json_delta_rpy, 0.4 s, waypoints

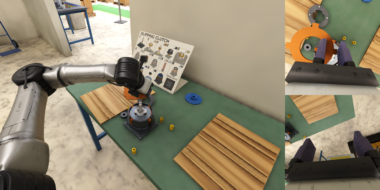R 534 1 392, 0 0 -100, 0 -100 0, 94. L 449 463 194, 52 24 -82, 45 -89 2, 29. Base. Camera 203 72 569, 39 65 -65, 86 -52 0

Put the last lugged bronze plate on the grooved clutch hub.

{"right": {"position": {"x": 0.2, "y": 0.2, "z": 0.1}}, "left": {"position": {"x": -12.7, "y": -57.7, "z": -7.4}, "rotation": {"roll": 0.9, "pitch": 0.5, "yaw": -11.3}, "grip": 0.19}, "base": {"forward": 0.0, "left": -0.2, "turn_left": 0.0}}
